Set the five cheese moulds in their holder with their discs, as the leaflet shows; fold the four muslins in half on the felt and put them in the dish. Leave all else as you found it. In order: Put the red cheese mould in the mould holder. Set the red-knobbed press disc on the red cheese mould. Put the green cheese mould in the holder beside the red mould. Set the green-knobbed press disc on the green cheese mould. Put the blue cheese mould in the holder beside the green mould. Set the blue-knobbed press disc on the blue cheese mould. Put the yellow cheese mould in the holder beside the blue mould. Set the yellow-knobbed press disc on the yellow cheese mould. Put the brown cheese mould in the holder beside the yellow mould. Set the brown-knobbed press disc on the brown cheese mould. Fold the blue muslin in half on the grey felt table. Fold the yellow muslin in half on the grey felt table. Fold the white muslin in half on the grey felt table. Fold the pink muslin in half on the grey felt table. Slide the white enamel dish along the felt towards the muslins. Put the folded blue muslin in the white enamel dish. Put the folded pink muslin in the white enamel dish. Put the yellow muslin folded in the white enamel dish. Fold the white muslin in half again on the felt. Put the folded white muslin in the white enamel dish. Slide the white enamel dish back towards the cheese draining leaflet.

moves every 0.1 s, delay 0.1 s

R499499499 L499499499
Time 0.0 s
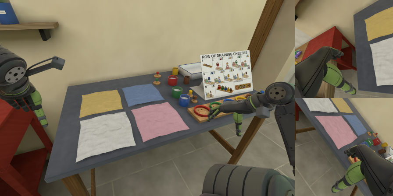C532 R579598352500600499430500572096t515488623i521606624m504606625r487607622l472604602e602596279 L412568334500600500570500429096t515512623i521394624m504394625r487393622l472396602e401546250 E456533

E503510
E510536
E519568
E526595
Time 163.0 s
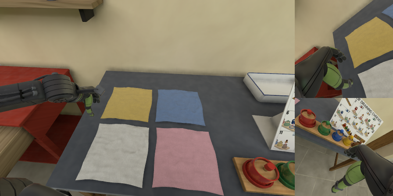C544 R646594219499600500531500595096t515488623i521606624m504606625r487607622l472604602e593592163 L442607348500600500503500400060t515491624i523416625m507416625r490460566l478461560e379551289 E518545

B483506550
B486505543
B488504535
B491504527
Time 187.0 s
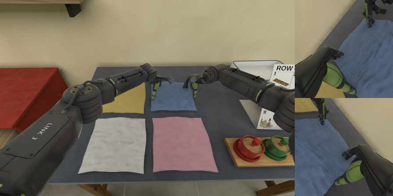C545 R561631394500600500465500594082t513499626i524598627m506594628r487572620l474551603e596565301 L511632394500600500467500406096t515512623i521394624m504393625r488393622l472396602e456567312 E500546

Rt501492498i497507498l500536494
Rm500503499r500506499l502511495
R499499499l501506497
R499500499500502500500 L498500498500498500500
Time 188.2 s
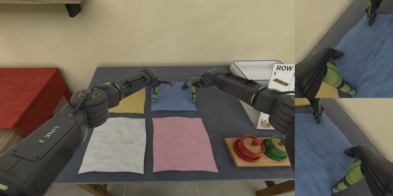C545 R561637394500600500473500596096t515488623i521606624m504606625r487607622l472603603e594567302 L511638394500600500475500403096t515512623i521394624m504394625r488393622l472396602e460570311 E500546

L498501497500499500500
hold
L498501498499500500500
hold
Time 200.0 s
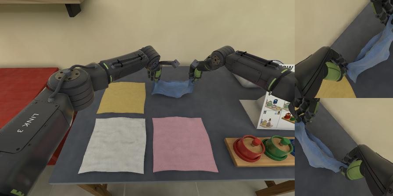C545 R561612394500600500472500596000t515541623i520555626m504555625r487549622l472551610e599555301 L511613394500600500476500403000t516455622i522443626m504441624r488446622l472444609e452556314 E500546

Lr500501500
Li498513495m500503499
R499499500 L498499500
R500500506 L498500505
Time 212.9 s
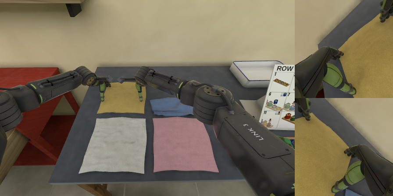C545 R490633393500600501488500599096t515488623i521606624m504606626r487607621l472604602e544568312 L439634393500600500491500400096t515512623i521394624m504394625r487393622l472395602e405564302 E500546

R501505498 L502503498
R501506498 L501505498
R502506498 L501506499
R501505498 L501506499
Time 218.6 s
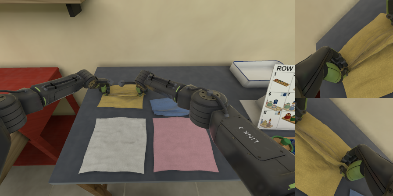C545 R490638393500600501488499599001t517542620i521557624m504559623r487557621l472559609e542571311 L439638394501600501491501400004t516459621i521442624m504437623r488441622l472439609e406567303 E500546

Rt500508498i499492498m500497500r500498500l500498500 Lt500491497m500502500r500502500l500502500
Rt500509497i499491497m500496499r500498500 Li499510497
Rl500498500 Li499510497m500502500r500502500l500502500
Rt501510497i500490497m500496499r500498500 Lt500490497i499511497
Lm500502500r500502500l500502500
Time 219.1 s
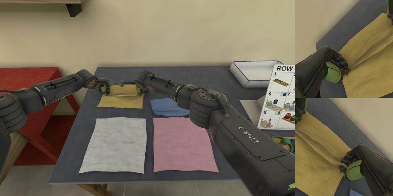C545 R490637393500600501488499599000t516542621i520556625m504558624r487554622l472556609e542571311 L439638394501600501491501400002t516458621i521443625m504440623r488444622l472442609e406567303 E500546

Rt501510496l501499500 Li499512496
Rt500512495i499489496m501495498r500498500l501498500 Lt501489496m500502500r500502500l500502500
Li499511496m500503500
Lt501492497r500502500l500502500
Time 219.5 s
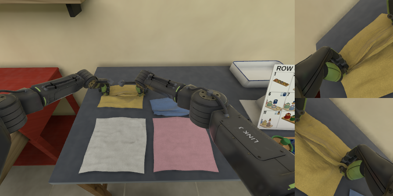C545 R490637393500600501488499599000t517542622i521556625m504557625r487552622l473554609e542571311 L439638394501600501491501400000t516455621i521447624m504441624r488446622l472444609e406567303 E500546

Li499509497m500503499
Ri500488496 Lt502491497i499510497m500503499
Lr500501500l500501500
Lt502490496m500503499r500501500
Rm500495498l500499500 Li499511496r500502500l500502500
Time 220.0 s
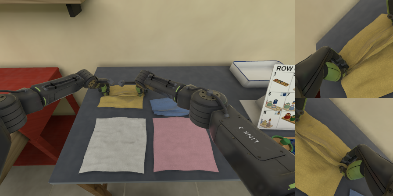C545 R490637393500600501488499599000t517542622i521556625m505557625r487551622l473553609e542571311 L439638394501600501491501400000t514455621i521448625m504443624r488448622l472446609e406567303 E500546

Lt503490496m500502500
R501498499 L499500498
R501495499r500499500 L499497498t503489496
R501489500 L499491498r500501500l501501500
R502483500t500513495 L500484498t503489496m500502500
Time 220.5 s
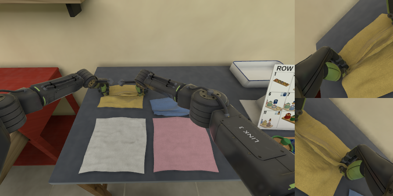C545 R490636393501600500488500599000t517542622i521556626m505556625r487551622l473552609e542570311 L439637393501600500491500400000t514454621i520448626m504445624r488450622l472448609e406566302 E500546

R502480499 L501480498i500512495
R502480499 L501480498m500502499r500501500l500501500
R502480500 L500480500t504489495i500513495
R502481500 L499481501
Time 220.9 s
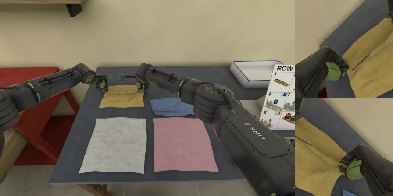C545 R490629394500600501488499599000t517542622i521556626m505556625r487550622l473552609e545567312 L438630393500600500491500400000t514453621i521448626m504446624r488451622l473449609e404563302 E500546

R503481500i499488495 L500481501r500498500l500498500
R503482500 L500481501e501489502
R503481502 L500481502
R502481503 L500482503t502497499i498507497m500500501
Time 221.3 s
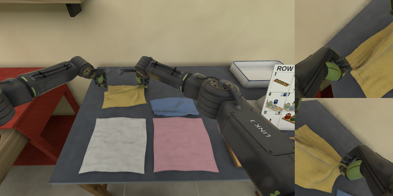C545 R491621395500600501488500599000t516542622i520556626m505556625r487550622l473552609e547563313 L438622394501600500491500400000t514453621i523449626m504446624r488449622l473447609e403559302 E500546

R502482504 L500483504t501505502i499502499m500498501
R502483506 L499482506
R502485505 L500484505t501503501
R502488503 L500488503500500501500
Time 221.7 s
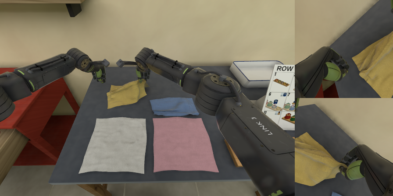C545 R491614397500600500488500599000t516542622i520556626m505556625r487550622l473552609e545560314 L437615397501600500491500400000t514458623i522449625m504444625r487449622l472447609e404556303 E500546

R502492501 L500492502
hold
hold
Lt501499502i499501500m500504501
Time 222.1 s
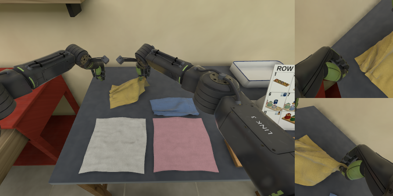C545 R492612398500600500488500599000t516542622i520556626m505556625r487550622l473552609e544558314 L437613398500600500491500400000t514458623i522449625m504444625r487449622l472447609e405555304 E500546

hold
Lt501498501m500504500
Lt502496499i500504499m500501499
Lt502496498m500501499
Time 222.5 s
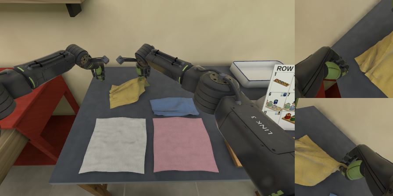C545 R492612398500600500488500599000t516542622i520556626m505556625r487550622l473552609e544558314 L437613398500600500491500400000t514458625i521448626m504448625r487449622l472447609e405555304 E500546

hold
Lt501496499
L502499498t501499500i499501500m500498501r500497501l499498501
L504500498t500517503i501482503m500483504r498480504l496484503
L507502498499499500500t500542502i502462503m500462504r499456503l497461499
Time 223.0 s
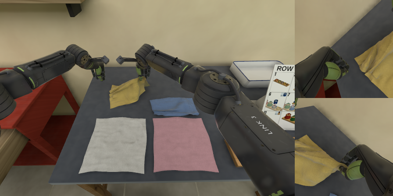C545 R492612398500600500488500599000t516542622i520556626m505556625r487550622l473552609e544558314 L437613398500600500491500400000t514458624i522448626m504447625r487448622l472447609e405555304 E500546

L510503497497498500500t501552498i500448498m500451499r500454500l500459495
L511504496497498500500r502469497
L511505497497498500500r502487497l502484493
L510506497497498501500m500494498r501492497l502491495
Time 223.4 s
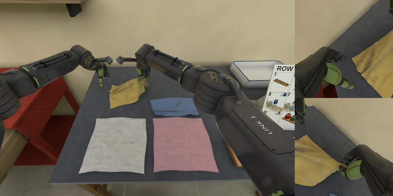C545 R492612398500600500488500599000t516542622i520556626m505556625r487550622l473552609e544558314 L440615397500600497493497400090t515506625i522401626m504400627r487401624l470405607e407556305 E500546

L509505497497498501500r500495498
L510505497497499500500l501498499
L508506497497499500500l500499500
L508507497497498500500
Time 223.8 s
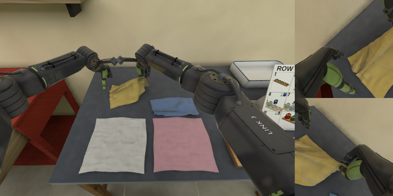C545 R492612398500600500488500599000t516542622i520556626m505556625r487550622l473552609e544558314 L444618396500600492496492400096t515512623i521395625m504394625r488394622l472396602e411557307 E500546

L507507497497498500500
L506507498497498500500
L505506498497498500500
L504506498497498501500
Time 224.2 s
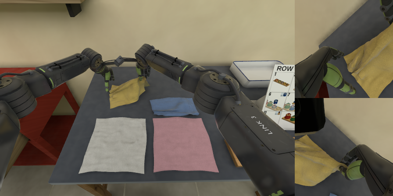C545 R492612398500600500488500599000t516542622i520556626m505556625r487550622l473552609e544558314 L447621396500599487499487401096t515512623i521395625m504394625r488393622l472396602e415558308 E500546

L503507499498498501500
L502508499498499500500
L501508498
L501508498
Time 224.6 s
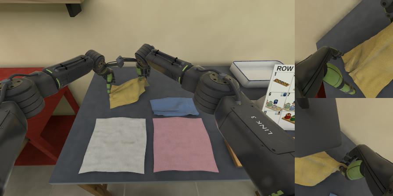C545 R491612398500600500488500599000t516542622i520556626m505556625r487550622l473552609e543558314 L448625396500599483501483401096t515512623i521395625m504394625r488393622l472396602e419560309 E500546

L501507499
L501508499
L501509498
L501508498
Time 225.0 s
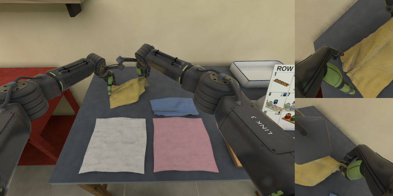C545 R491612398500600500488500599000t516542622i520556626m505556625r487550622l473552609e543558313 L448629396501599483501483401096t515512623i521395625m504394625r488393622l472396602e420562310 E500546

L501506499
L501503499
L501501498
L501499498
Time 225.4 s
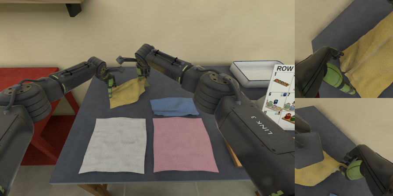C545 R491612398500600500488500599000t516542622i520556626m505556625r487550622l473552609e543558313 L448633395501599483501483401096t515512623i521395625m504394625r488393622l472396602e421564309 E500546

hold
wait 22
L501500498
L501502498
L501504499
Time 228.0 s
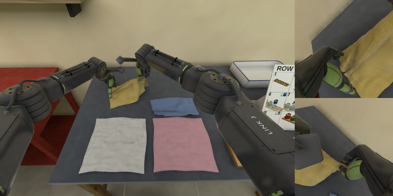C545 R491612398500600500488500599000t516542622i520556626m505556625r487550622l473552609e543558313 L448633395501599483501483401096t515512623i521395625m504394625r488393622l472396602e421564309 E500546

L501505499
L501505498
L501503498
Le505499502
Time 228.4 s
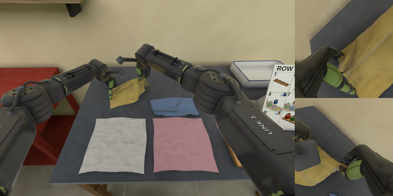C545 R491612398500600500488500599000t516542622i520556626m505556625r487550622l473552609e543558313 L448635396501599483501483401096t515512623i521395625m503394625r488393622l472396602e422566309 E500546

Lm501499501
R501499499
hold
hold
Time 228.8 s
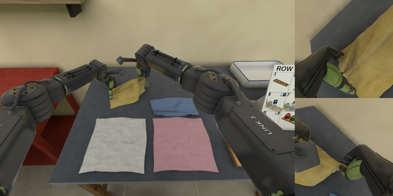C545 R491612398500600500488500599000t516542622i520556626m505556625r487550622l473552609e543558314 L448636396500599484501484401096t515512623i521395625m503395625r488393622l472396602e422565310 E500546

Lm501498500
hold
hold
Lm501497500
hold
hold
Lm501497499
Lm501496499
hold
L501501498499500500500m501496500
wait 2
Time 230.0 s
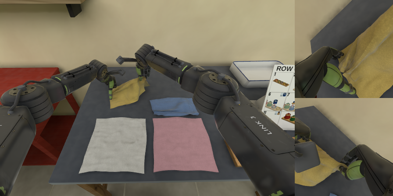C545 R491612398500600500488500599000t516542622i520556626m505556625r487550622l473552609e543558314 L448636396500599484502484401096t515512623i521395625m504395625r488393622l472396602e422565310 E500546

hold
Lm501495499
hold
hold
hold
Lm501494500
hold
hold
hold
hold
Lm500493499
hold
hold
hold
hold
Lm501492499
hold
Lm501492498
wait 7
Lm500495500
hold
hold
hold
hold
L500501500m500495499
L500502502500500500500
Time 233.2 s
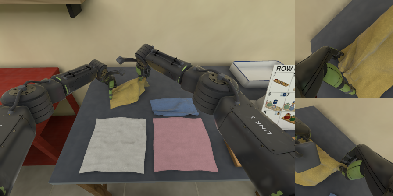C545 R491612399500600500488500599000t516542622i520556626m505556625r487550622l473552609e543558314 L448636396500599484502484401096t515512623i521395625m504393625r488393622l472396602e422565310 E500546

L500502505502500500500m500495499
L500503508502500500500
L499502510502500500500
L499502509503500500500
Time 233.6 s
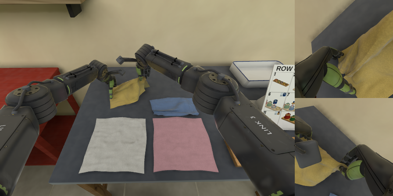C545 R491612399500600500488500599000t516542622i520556626m505556625r487550622l473552609e543558314 L448636399500599487502487401096t515512623i521395625m504394625r488393622l472396602e425566311 E500546

L500503509503500500500
L500502509503500500500
L500502508503500500500
L499502508502500501500
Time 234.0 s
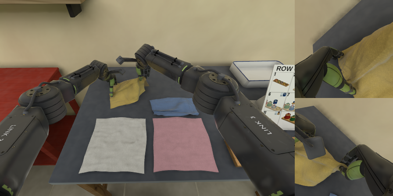C545 R491612398500600500488500599000t516542622i520556626m505556625r487550622l473552609e543558314 L447637404501600492502492400096t515512623i521395625m504393625r488393622l472396602e431568312 E500546

L499501506502500501500m499496500
L500501502m499497500
L500501499
L500501497500500500500
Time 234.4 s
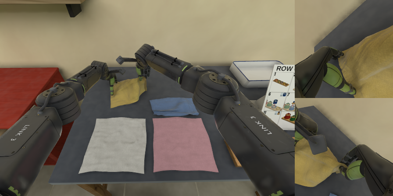C545 R491612398500600500488500599000t516542622i520556626m505556625r487550622l473552609e543558314 L447638408500600495501495400096t515512623i521395625m504392625r488393622l472396602e441569312 E500546

Lm500497500e500501499
Lm500497500
hold
hold
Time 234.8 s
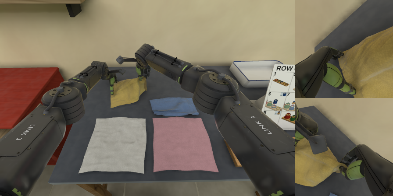C545 R491612399500600500488500599000t516542622i520556626m505556625r487550622l473552609e543558314 L447637409500600496501496400096t515512623i521395625m504393625r488393622l472396602e442569313 E500546

hold
hold
hold
hold
Lm499497499
hold
hold
hold
hold
hold
L500500495m499497500
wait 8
L500497495
L500494495m500497501
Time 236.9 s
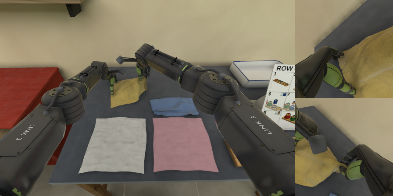C545 R491612398500600500488500599000t516542622i520556626m505556625r487550622l473552609e543558314 L447637409500600496501496400096t515512623i521395625m504393625r488393622l472396602e442569313 E500546

L499490495
L500487495m501502500
L501490494500499500500
L502493493501498500500m500503500
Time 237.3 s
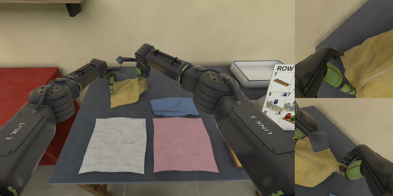C545 R491612398500600500488500599000t516542622i520556626m505556625r487550622l473552609e543558313 L447635408500600495502495400096t515512623i521395625m504391626r488393622l472396602e435566312 E500546

L504496491502497500500m500501500e482500497
L505497488502497500500
L506498485502497500500
L506498485502497500500
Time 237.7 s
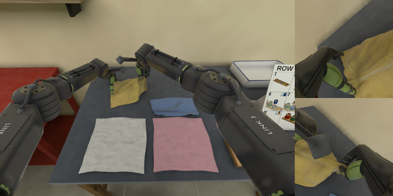C545 R491612398500600500488500599000t516542622i520556626m505556625r487550622l473552609e543558313 L448633405500600497505497400096t515512623i521395625m504394625r488393622l472396602e426565311 E500546

L507499486501497500500
L506499489501497500500
L506502492
L505506494
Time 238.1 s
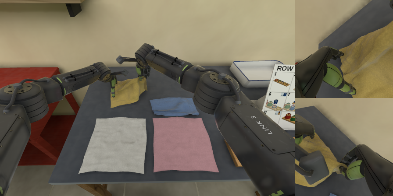C545 R491612398500600500488500599000t516542622i520556626m505556625r487550622l473552609e543558314 L450633400500600500510500400096t515512623i521395625m504394625r488393622l472396602e419563309 E500546

L503508495
L502508497
L501507498
L501505499
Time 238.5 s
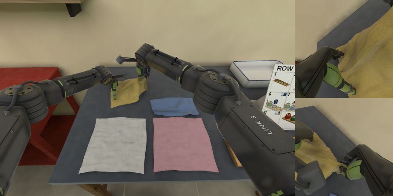C545 R491612398500600500488500599000t516542622i520556626m505556625r487550622l473552609e543558313 L451637399500600500510500401096t515512623i521395625m504394625r488393622l472396602e419565309 E500546

L501502499
hold
hold
hold
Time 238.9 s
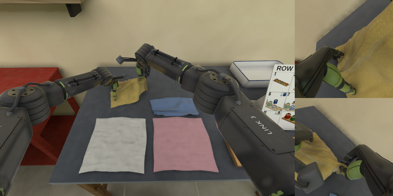C545 R491611398500600500488500599000t516542622i520556626m505556625r487550622l473552609e543558314 L451638399500600501510501401096t515512623i521395625m504394625r488393622l472396602e420566309 E500546

hold
hold
hold
Lm500498500
hold
hold
Lm501498500
hold
hold
hold
Lm501497500
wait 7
Lm500496500
hold
hold
hold
hold
Lm501496500
hold
hold
hold
hold
hold
hold
Lm501495499
hold
hold
hold
hold
hold
Lm500497500
hold
hold
Lt500494501i500503501m500502500r500504500l500503501
Lt500483501i500512501m500512500r500512500l500509505
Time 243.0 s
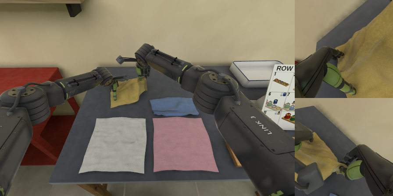C545 R491612399500600500488500599000t516542622i520556626m505556625r487550622l473552609e543558314 L451638399500600501510501401096t515512623i521395625m504393625r488394622l472396602e420566309 E500546

Lt500484501r500512500l500510505
Lt500486500i500510499m500513500r500512500l500511504
Lt500486500i500510499m500513500r500512500l501510503
Lt500485501i500512500m500513501r500512500l501511501
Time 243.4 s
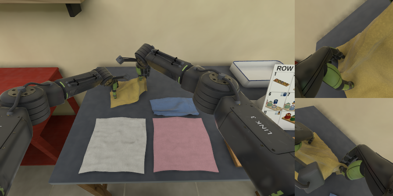C545 R491612398500600500488500599000t516542622i520556626m505556625r487550622l473552609e543558314 L451638399500600501510501401076t515497624i521409625m504402625r488408622l472409609e420566309 E500546

Lt500485500i500513500m500513500r500512500l500512500
Lt500493500i500512500m500512500r500510500l500505500
Lt501501500i500505500m500512500r500505500l500504500
Lt501500500i499500500m500504500l500501500
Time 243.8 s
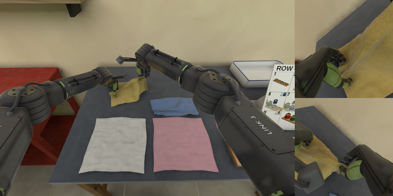C545 R491611399500600500488500599000t516542622i520556626m505556625r487550622l473552609e543558314 L451638399500600500510500401054t514489624i521424625m504416625r488423622l473421609e420566309 E500546

Lt501494500i500501500m500499500r500501500
Lt501488499i500504500m500500499
Lt501487499i500505500m500501500
Lt501488499i500505499m500503500r500502500l500501500
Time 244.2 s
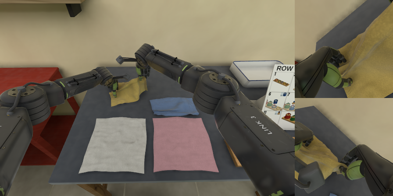C545 R491612398500600500488500599000t516542622i520556626m505556625r487550622l473552609e543558314 L451638399500600500510500401050t515486624i521425625m504417625r488424622l473422609e420566309 E500546

Lt500491499i500507499m500504500r500504500l500504500
Lt500494499i500507499m500504500r500505500l500505500
Lt500494499m500505500
Lt500496500i500503500m500506500r500503500l500503500
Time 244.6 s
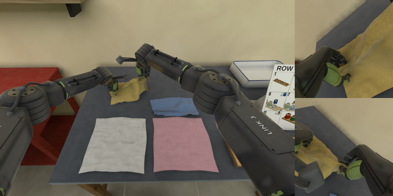C545 R491612398500600500488500599000t516542622i520556626m505556625r487550622l473552609e543558314 L451638399500600501510501401035t515475623i521432624m504419625r488428622l472426609e420566309 E500546

Lr500502500l500503500
Lt500500501r500502500
Lt500502500m500505500r500503500l500503500
Lm500505500
Lt500503500l500502500
